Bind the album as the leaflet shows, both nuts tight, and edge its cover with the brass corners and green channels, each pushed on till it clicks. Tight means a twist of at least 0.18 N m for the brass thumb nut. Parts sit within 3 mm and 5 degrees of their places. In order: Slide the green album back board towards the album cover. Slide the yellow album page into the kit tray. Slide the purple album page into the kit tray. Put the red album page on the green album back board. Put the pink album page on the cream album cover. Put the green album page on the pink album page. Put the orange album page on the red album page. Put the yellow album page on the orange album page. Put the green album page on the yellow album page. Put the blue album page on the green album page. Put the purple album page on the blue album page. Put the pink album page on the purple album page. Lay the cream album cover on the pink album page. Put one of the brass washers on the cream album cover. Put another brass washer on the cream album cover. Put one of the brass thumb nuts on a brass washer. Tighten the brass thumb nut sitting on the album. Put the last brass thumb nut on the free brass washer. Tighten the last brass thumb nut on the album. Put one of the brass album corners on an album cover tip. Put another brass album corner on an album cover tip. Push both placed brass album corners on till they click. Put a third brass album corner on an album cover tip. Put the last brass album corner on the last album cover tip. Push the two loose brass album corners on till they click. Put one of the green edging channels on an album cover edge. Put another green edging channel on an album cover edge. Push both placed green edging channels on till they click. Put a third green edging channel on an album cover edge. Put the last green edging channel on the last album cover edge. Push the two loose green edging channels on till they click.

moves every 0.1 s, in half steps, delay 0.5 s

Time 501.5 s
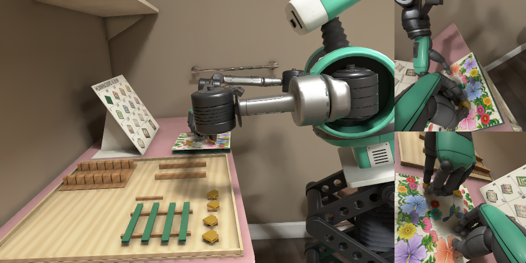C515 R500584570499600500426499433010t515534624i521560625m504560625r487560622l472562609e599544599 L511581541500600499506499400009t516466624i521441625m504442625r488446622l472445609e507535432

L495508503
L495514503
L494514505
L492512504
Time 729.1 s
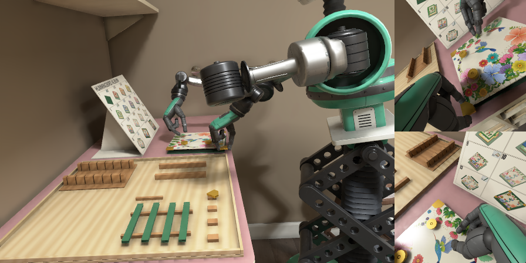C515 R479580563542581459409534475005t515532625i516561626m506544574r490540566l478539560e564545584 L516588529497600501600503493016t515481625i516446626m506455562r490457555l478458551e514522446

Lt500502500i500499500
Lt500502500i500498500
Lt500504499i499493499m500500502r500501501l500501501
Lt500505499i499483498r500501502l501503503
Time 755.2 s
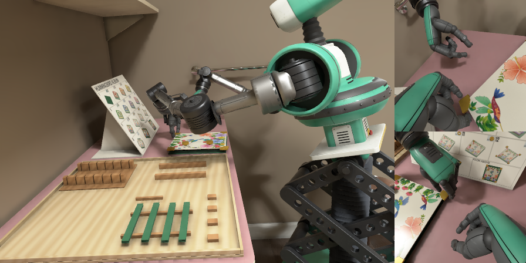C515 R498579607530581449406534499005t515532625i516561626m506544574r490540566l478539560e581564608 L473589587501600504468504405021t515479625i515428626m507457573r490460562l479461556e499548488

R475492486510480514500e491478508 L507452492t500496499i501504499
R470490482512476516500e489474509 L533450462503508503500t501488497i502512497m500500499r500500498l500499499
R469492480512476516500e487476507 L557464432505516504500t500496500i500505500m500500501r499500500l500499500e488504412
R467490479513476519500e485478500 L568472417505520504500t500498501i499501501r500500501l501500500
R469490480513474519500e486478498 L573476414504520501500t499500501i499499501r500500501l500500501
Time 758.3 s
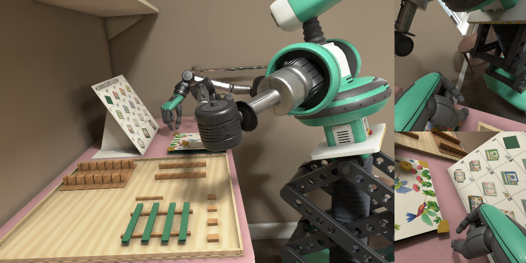C515 R470582593501600500421500438005t515532625i516561626m506544574r490540566l478539560e568551601 L525582523500600500422500438004t515467624i515439626m506457575r490460566l478461560e510542428

R513500485 L488504517
R515500486 L486500517
R514498483 L487498515
R512500483 L488498513
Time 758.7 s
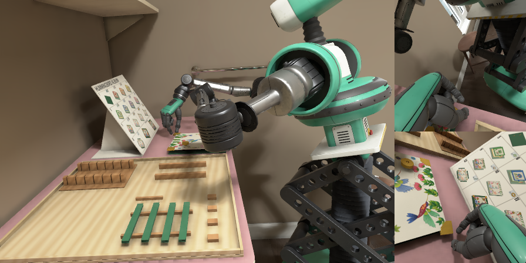C515 R469587590501600500422500437005t515532625i516561626m506544574r490540566l478539560e568553599 L524588525500600500422500437004t515467624i515439626m506457575r490460566l478461560e509543429

R510498488 L490498512
R509500492 L493498510
R507500492 L493500510
R507500490t500501499 L491500510
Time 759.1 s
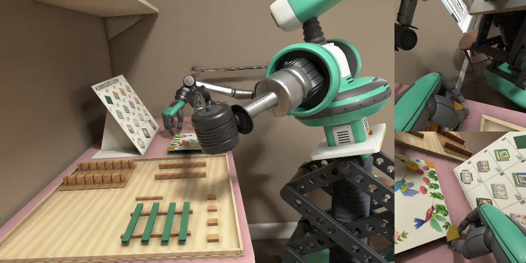C515 R472588587501600500422500438005t515532625i516561626m506544574r490540566l478539560e570557600 L521589528500600500422500437004t515467624i515439626m506457575r490460566l478461560e508546432

R507500490 L491498510t497499500i500501499
R510500488i500497499 L490498512
R511500487t505503500 L488500513t494498499
R511500487t507504499i501494498 L488500513t493497499
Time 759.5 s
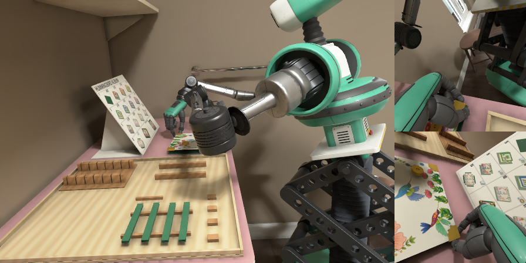C515 R473587585500600500422500438006t514532625i515562626m506544574r490540566l478539560e572559601 L519589530500600500422500437005t517468625i515439626m506457575r490460566l478461560e506547435

R508500488t509505499i501492498 Lt491495498i500505498
Rt510506499i501490498 Lt490493498
Rt509506499i501491498 L494496506t492493498
Rt507511498i502487497m500500499r500500499l501501499 Lt495489497i501510498m500500498r500500499l501500499
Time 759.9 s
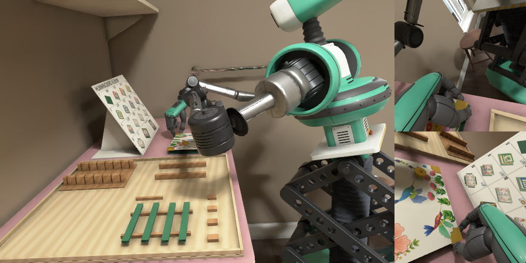C515 R475587584500600500422500438010t509530624i515566626m506544574r490540566l478539560e573560601 L518589532501600499422500438009t521470625i516436626m506457575r490460566l478461560e506548437

Rt507517495i503481494m500500497r500500497l501500497 L493494508t497481494i502518495m500500497r500500497l501500497
R503498497498496499500t507520495i503479493 L495494515503496503500t498472490i504526490m500500497
R501498504498494499500t508518495m500500497r500500497l501500497 L499494525503494503500i504527489m500500497r500500497l501500497
R500498508498494499500t508518495m500500497r500500497l501501497 L499494531502494501500t495476491i501524490m500500497r500500497l501500497
R501498509498494499500m500500497r500500497 L499496531502494501500t494484494i495520492m500500497
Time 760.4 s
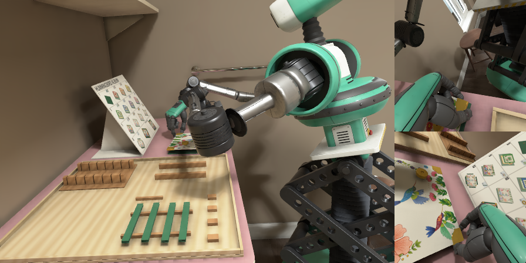C515 R475588584500600500422500438011t509529624i515566626m506544574r490540566l478539560e573560601 L518589532501600499422500438011t520471625i516435626m506456574r490460566l478461560e505548437

R501496509498494499500 L499496529502494501500t495484493i493519491m500500497r500500497l500500498
R501496503498492499500m500500497r500500497l500500498 L495494530503494503500i500517493m500500497r500500497l500500498
R504496495 L493492523t497490496i501510496m500500497l500500498
Lt496495498i501505498m500500497r500499497l500499498
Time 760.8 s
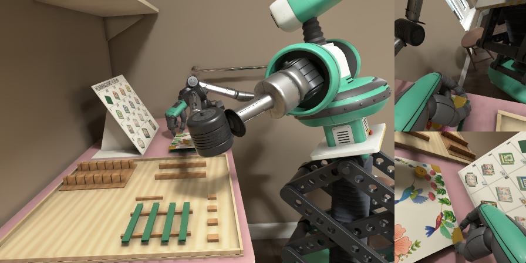C515 R475588586500600500423501436007t508532624i515564626m506544570r490540562l479539556e572559602 L519589535500600499423500436000t523461623i526443624m506456570r490460562l479461556e505549440

Rt509516496i503481494m500500497r500501498l500501498 L489494509503496503500t496499499i500502499m500500497l500499498
L489494509t495501500i498500500m500499498
R506498487 Lt495501501i498500500r500498500l500499500
Rm500501498r499501499l500501499 Lt495501500i499500500m500500501r500499501l500499501
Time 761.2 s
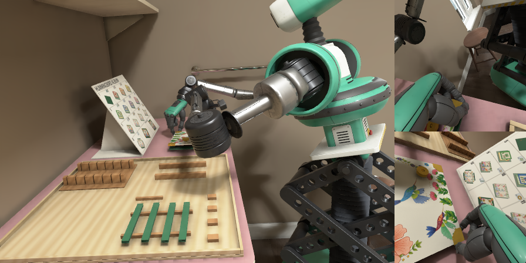C515 R473587590500600501424500434008t507532623i515565626m506544567r490540559l479540553e571557602 L521589539501600499425500434000t520459622i517446623m507456567r490460559l479461553e504551443

R503498490 L494494505t495500500i499500500m500500503r500499502l500500502
R496498499t508515496i503482494r500502499 L501494496m500501504r500500503l501501503
R490496505 L507494490m500500504r500501503
R486496510t506513496i502486495 L511496485t496497499
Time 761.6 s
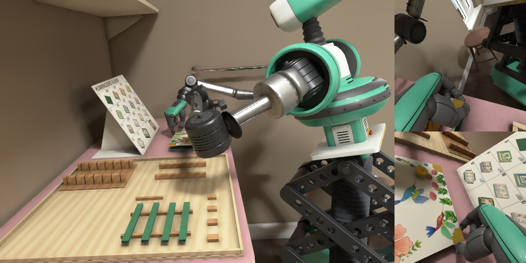C515 R474588590500600501425500434007t507532624i515565626m506544564r490541557l479541552e571557602 L520589540501600499425500434001t521464624i517441625m507456564r490459557l478459552e504551443

R488494511t503509497i501491497 L512496487l500500501
R494496506t500504499i500497500 L509496492t498496499i500504499
Rt502502500i500498500 L503498497
Rt502491503i499508503m500498508r500498507l501498506 Li500503499m500500499
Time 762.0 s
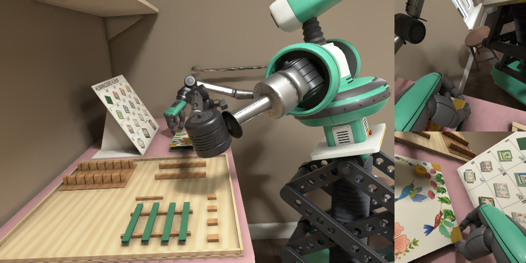C515 R473588590501600500425501434002t510535623i516560625m507545563r490542556l478542551e571556601 L521589539500600500425500433004t519467624i516439625m507456567r490458560l479460554e504551442

Ll500500499
Lt499499500i500501500
Rm500500503 Lt499500500i500499500m500500501l500500501
Rm500500502r500500502l500500502 Lm500500502r500500501
